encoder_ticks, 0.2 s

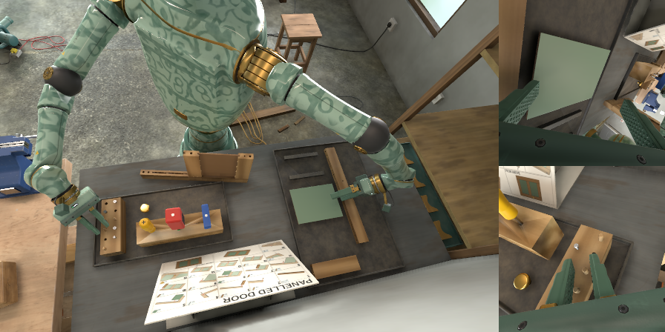R joints 66 10 -74 50 -96 58 -73, 588 34 102, 13 70 -70, 98 -18 0, 22. L joints -35 90 -77 55 14 109 -113, 44 632 91, 51 -53 -68, 52 -43 73, 110. Torso joints 395. Base. Camera 532 439 961, -41 -15 -90, -54 83 11
2799,2161,1206,2620,959,2703,1212,22,1652,3072,1173,2674,2206,3289,764,110,395,0,0,2048

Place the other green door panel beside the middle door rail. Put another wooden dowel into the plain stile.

2799,2161,1206,2619,960,2703,1211,22,1647,3062,1169,2656,2218,3285,720,110,395,0,0,2048
